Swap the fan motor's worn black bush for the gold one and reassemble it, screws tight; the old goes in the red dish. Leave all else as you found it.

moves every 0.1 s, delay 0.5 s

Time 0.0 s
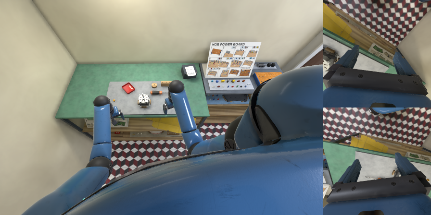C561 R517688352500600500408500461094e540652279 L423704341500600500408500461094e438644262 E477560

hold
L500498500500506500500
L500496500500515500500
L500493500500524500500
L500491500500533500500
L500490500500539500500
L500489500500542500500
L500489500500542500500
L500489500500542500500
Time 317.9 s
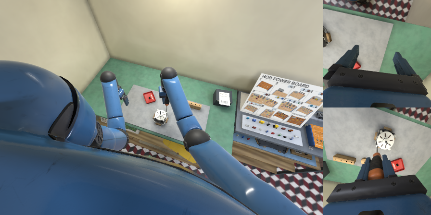C561 R508675360500600500403500478030e533625285 L430690369500600500406500533094e450649294 E525560

R500500500500474500500
R500499500500480500500
R500499500500481500500
R500499500500482500500
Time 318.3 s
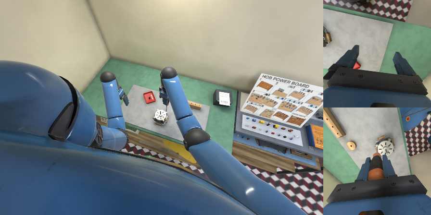C561 R508674360500600500455500411030e533625285 L430690369500600500406500533094e450649294 E525560

R500500500500479500500
R500500500500465500500
R500500500500455500500
R500504500500469500500
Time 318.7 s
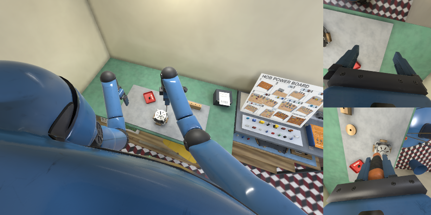C561 R508674360500600500502500400030e533625285 L430690369500600500406500533094e450649294 E525560

R500508500500489500500
hold
R500504500500500500500
hold
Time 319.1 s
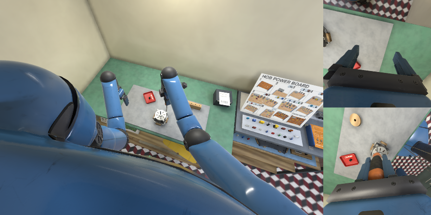C561 R508675360500600500540500409030e533624285 L430690369500600500406500533094e450649294 E525560

hold
R500504499500525500500
R500504499500549500500
R500504499500556500500
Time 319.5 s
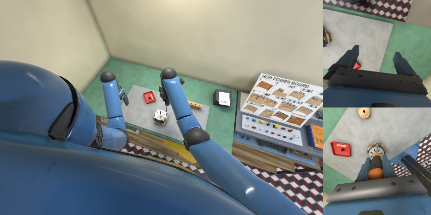C561 R508676361500600500564500423030e533624285 L430690369500600500406500533094e450649294 E525560

R500504499501558500500
R500504499501558500500
R500504499500558500500
R500504500500558501500
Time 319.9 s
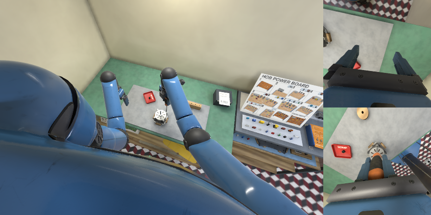C561 R508676361500600500552500415030e533624285 L430690369500600500406500533094e450649294 E525560

R500504499500558501500
R499504499501558500500
R499504499501558500500
R499504500500558500500
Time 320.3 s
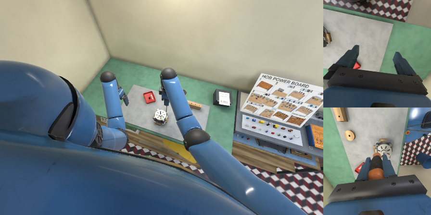C560 R508676360500600500469500405030e533625285 L430690369500600500406500533094e450649294 E525560

R500504500500558500500
R500504500501558500500
R500504500501558500500
R500504501500558500500
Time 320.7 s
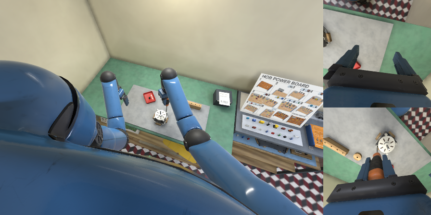C561 R508676360500600500407500462030e533625285 L430690369500600500406500533094e449649294 E525560

R500504501501559500500
R500504500501558500500
R500504500501558500500
R501504501501558500500
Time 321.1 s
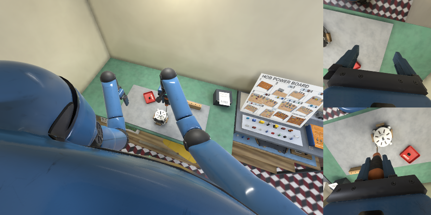C561 R508676360501600500411500546030e532625285 L431690369500600500406500533094e450649294 E525560

R501504501500558500500
R501504501500558500500
R501503500501554500500
R501499499501534500500
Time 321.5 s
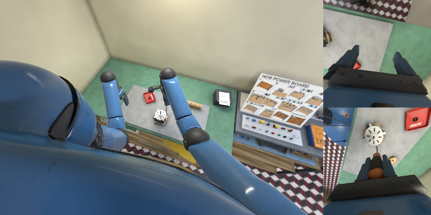C561 R507676361501600500468500595030e532624285 L430690369500600500406500533094e450649294 E525560

R500495500500508500500
R500494500500479500500
R499497499500455500500
R499499498500445500500
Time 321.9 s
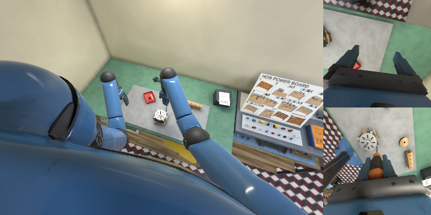C561 R507676361500600499561500579030e532624286 L430690369500600500406500533094e450649294 E525560

R500499499500444500500
R500500499500444500500
R500500499499443500500
R500499500499443500500
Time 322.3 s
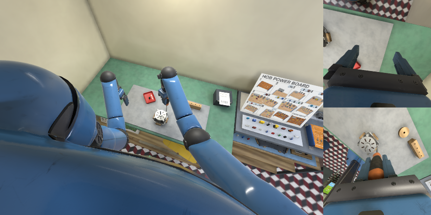C561 R508675361500600500572500570030e532624285 L430690369500600500406500533094e450649294 E525560

R500499500500443500500
R501500499500443500500
R501500499500444500500
R501499499499443500500
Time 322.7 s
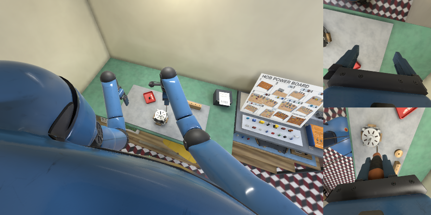C561 R507675360500600500495500600030e532625285 L430690369500600500406500533094e450649294 E525560

R501499499499443500500
R501499500500443500500
R501500500500443500500
R500500500499443500500
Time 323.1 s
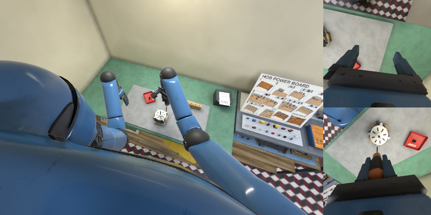C561 R507675360500600500420500560030e532625285 L430690369500600500406500533094e450649294 E525560

R500499500499443500500
R500499500500444500500
R501499500500444501500
R501499500500443500500
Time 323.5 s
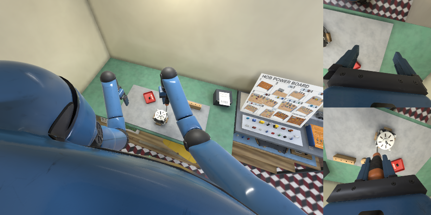C561 R508675360500600500403500477030e533625284 L430690369500600500406500533094e450649294 E525560

R500499501500443500500
R499500500500443500500
R500500500500447500500
R500504500500467500500
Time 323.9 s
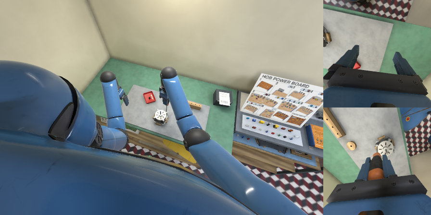C561 R508675360500600500454500411030e533625285 L430690369500600500406500533094e450649294 E525560

R500508500500489500500
R500506500
R500504500500500500500
hold
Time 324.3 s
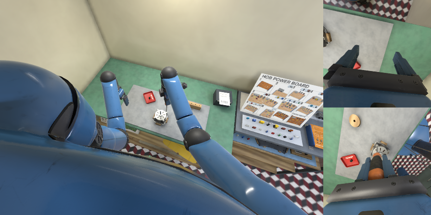C561 R508675360500600500539500408030e533624285 L430690369500600500406500533094e450649294 E525560

hold
R501504499500524500500
R501504499501549500500
R500504499501557500500
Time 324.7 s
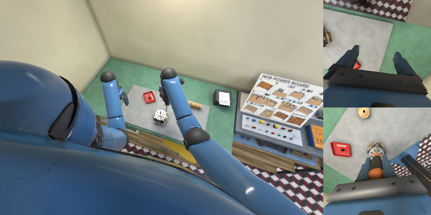C561 R508676361500600500564500423030e533624285 L430690369500600500406500533094e450649294 E525560

R500504499500558500500
R500504499500558500500
R500504499500558500500
R500504499500558500500
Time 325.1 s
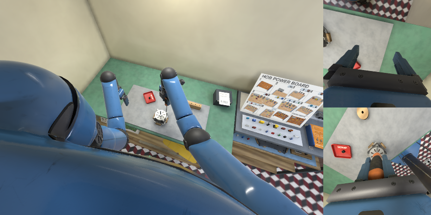C561 R508676361500600500560500420030e533624286 L430690369500600500406500533094e450649294 E525560

R500504499501558500500
R500504499501558500500
R500504500500558500500
R500504500500558500500
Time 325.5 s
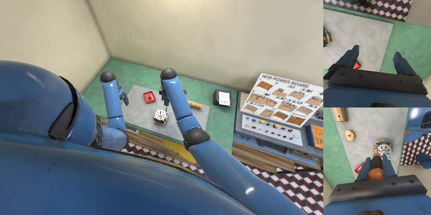C560 R508676361500600500469500405030e533624285 L430690369500600500406500533094e450649294 E525560

R499504500501558500500
R499504500501558500500
R500504500501558500500
R500504500501558500500
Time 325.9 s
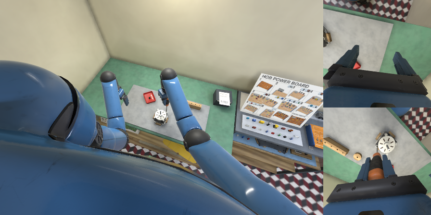C561 R508676360500600500407500462030e533625285 L430690369500600500406500533094e450649294 E525560

R500504501500558500500
R500504501500558500500
R501504501501558500500
R501504500501558500500
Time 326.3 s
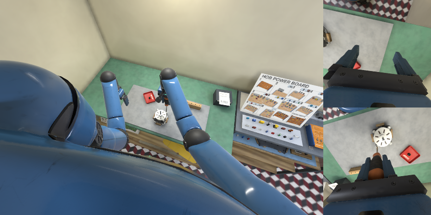C561 R507676360501600500407501536030e532624285 L430690369500600500406500533094e450649294 E525560

R501504500501558500500
R501504500501558500500
R501503500501554500500
R500499500500534500500
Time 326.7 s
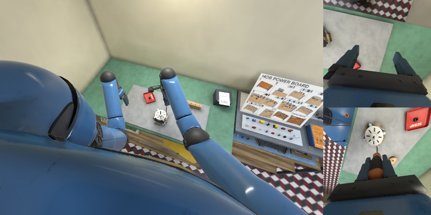C561 R507676361501600500479501598030e532624286 L430690369500600500406500533094e450649294 E525560

R500495500500509500500
R500494500500478500500
R500497499500454500500
R500499499500446500500
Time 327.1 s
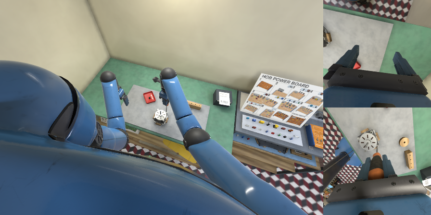C561 R507676361500600500552500585030e532624286 L430690369500600500406500533094e450649294 E525560

R500499499500444500500
R500499499499443500500
R500500499499443500500
R500500499500443500500
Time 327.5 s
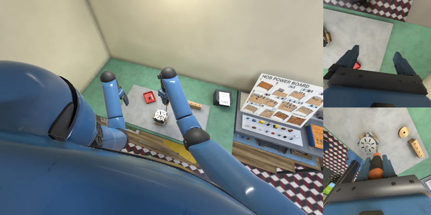C561 R508675360500600500571500570030e532624285 L430690369500600500406500533094e450649293 E525560

R500500499500443500500
R500499499499443500500
R500499499499443500500
R501499500500444500500
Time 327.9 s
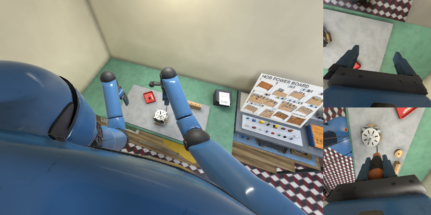C561 R508675360500600500495500600030e532624285 L430690369500600500406500533094e450649294 E525560

R501500500500443501500
R501500500500443500500
R501499500500443500500
R500499500499443500500
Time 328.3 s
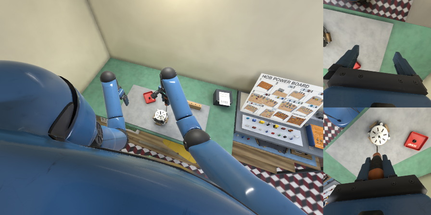C561 R507675360500600500420500560030e532625285 L430690369500600500406500533094e450649294 E525560

R501499500500443500500
R501499500500443500500
R500500500500444500500
R500500500500444500500
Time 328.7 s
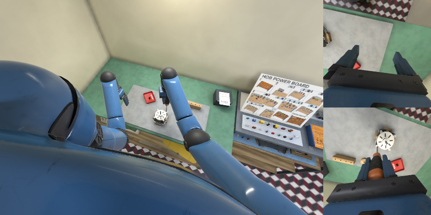C561 R508675360500600500403500477030e533625284 L430690369500600500406500533094e450649294 E525560

R500500500500443500500
R500499500500443500500
R500500501500447500500
R500504501500467500500
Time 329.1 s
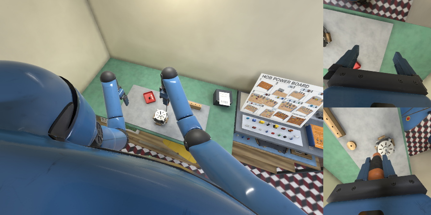C561 R508675360500600500455500411030e533625285 L430690369500600500406500533094e450649294 E525560

R500507500500489500500
R500505499
hold
hold
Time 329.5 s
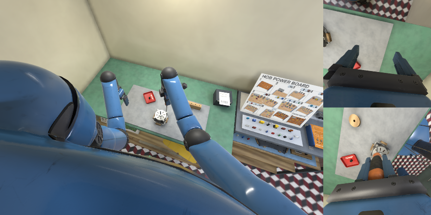C561 R508675360500600500539500408030e533625285 L430690369500600500406500533094e450649294 E525560

hold
R500504500500524500500
R500504500500549500500
R500504499500557500500
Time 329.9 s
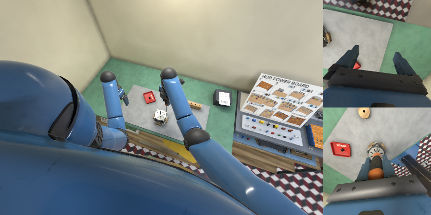C561 R508676361500600500564500423030e533624285 L430690369500600500406500533094e450649294 E525560

R500504499501558500500
R500504499501558500500
R500504499500558500500
R500504499500558500500
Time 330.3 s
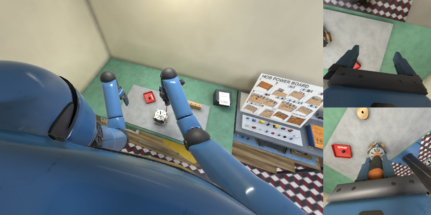C561 R508676361500600500552500415030e533624285 L430690369500600500406500533094e450649294 E525560

R500504499501558500500
R500504499501558500500
R500504500500558500500
R500504500500558500500
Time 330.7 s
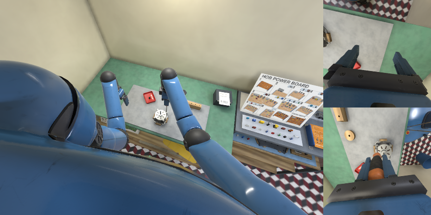C561 R508676361500600500469500405030e533624285 L430690369500600500406500533094e450649294 E525560

R500504500501558500500
R499504500501558500500
R500504500501558500500
R500504500501558500500
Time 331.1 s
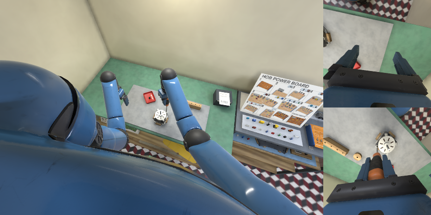C561 R508676360500600500408500462030e533625285 L430690369500600500406500533094e450649294 E525560

R500504501501559500500
R500504501500558500500
R500504501501558500500
R500504500501558500500
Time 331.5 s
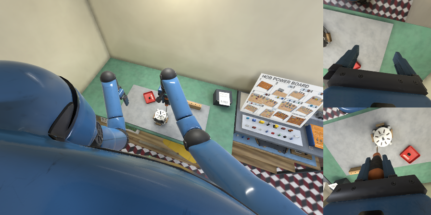C561 R508676360500600500411500547030e532624285 L430690369500600500406500533094e450649294 E525560

R501504500501558500500
R501504500501558500500
R501503501500554500500
R501499500500534500500
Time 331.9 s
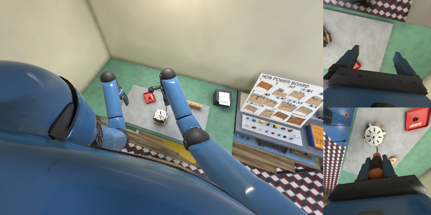C560 R507676361500600500479500598030e532624286 L430690369500600500406500533094e450649294 E525560

R500495500500509500500
R500494500500478500500
R500496499500454500500
R500499498500445500500
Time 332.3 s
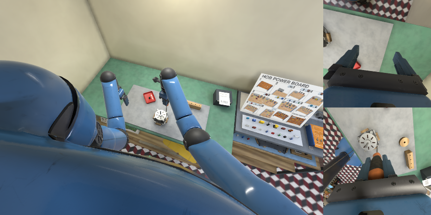C561 R507676361500600500561500579030e532624286 L430690369500600500406500533094e450649294 E525560

R499500499500444500500
R499500499500444500500
R500499499499443500500
R501499499499443500500
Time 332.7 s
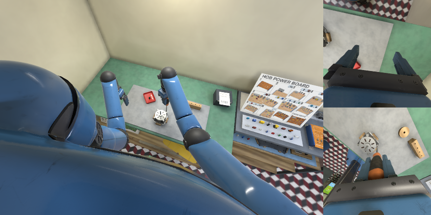C561 R508675360500600500572500570030e532624285 L430690369500600500406500533094e450649293 E525560

R501499500500443501500
R501500499500443501500
R500500499500443500500
R500500499500443500500
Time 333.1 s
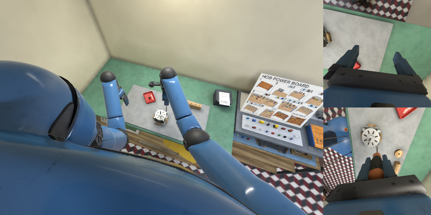C561 R507675360500600500495500600030e532624285 L430690369500600500406500533094e450649294 E525560

R501499500500443500500
R501499500500444500500
R501500500500443500500
R501500500500443499500
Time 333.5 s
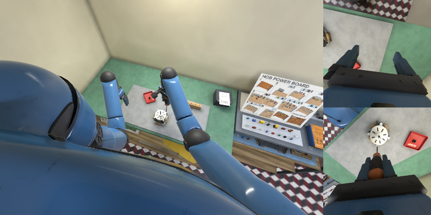C561 R508675360500600500420500560030e533625284 L430690369500600500406500533094e450649294 E525560

R501499500500443499500
R500499500499443500500
R500499500499443500500
R500499501500443500500
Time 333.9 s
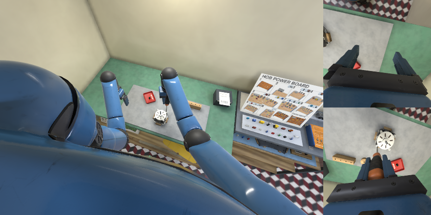C561 R508675360499600500403500477030e533625284 L430690369500600500406500533094e450649294 E525560

R500500501500444500500
R500500500500443500500
R500500500500447501500
R500504500500467500500
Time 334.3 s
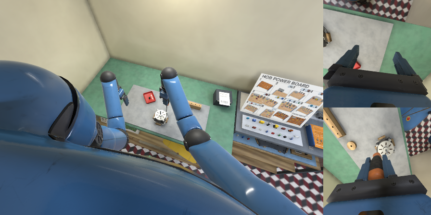C561 R508675360500600500455500411030e533625285 L430690369500600500406500533094e450649294 E525560

R500507500500489500500
R499505499
R500504500
hold
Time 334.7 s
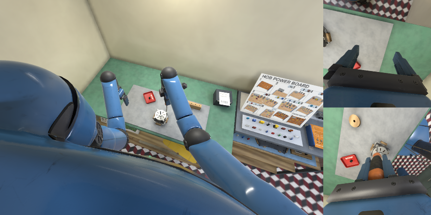C561 R508675360500600500539500408030e533624285 L430690369500600500406500533094e450649294 E525560

hold
R500504499500525500500
R500504499501549500500
R500504499501556500500
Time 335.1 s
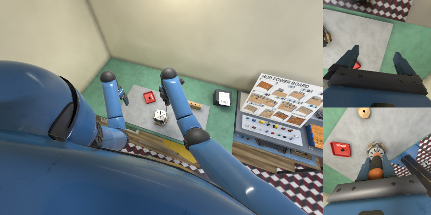C561 R508676361500600500564500423030e533624285 L430690369500600500406500533094e450649294 E525560

R501504499500558500500
R500504499500558500500
R500504499500558500500
R500504499501558500500
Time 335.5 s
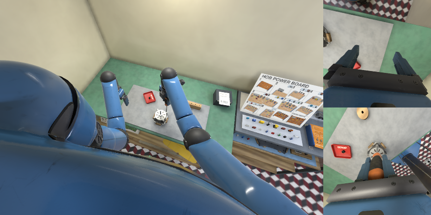C561 R508676361500600500552500415030e533624286 L430690369500600500406500533094e450649294 E525560

R500504499501558500500
R500504500501558500500
R500504500500558500500
R500504500500558500500
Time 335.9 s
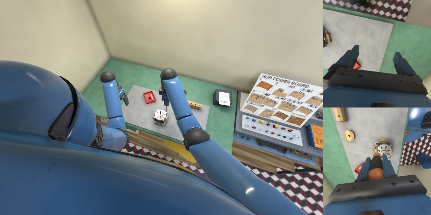C560 R508676361500600500470500405030e533624285 L430690369500600500406500533094e450649294 E525560

R500504500501559500500
R500504500501559500500
R500504500501556500500
R500504500501543500500
